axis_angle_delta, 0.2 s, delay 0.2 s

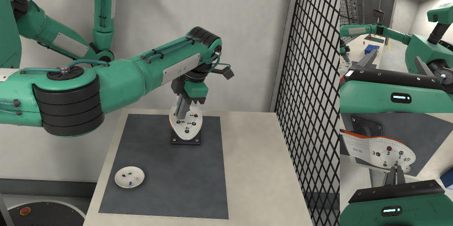R 637 -7 192, -25 3 -97, 40 -91 -13, 6. L 337 249 483, -10 -99 -7, -99 10 11, 110. Camera 670 -768 713, -7 82 -56, 100 7 -1

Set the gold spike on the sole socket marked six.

right position: 0.1 0.1 -1.0; gripper: 0.0
left position: 0.0 0.0 0.0; rotation: 0.70 -0.71 -0.10 0.1
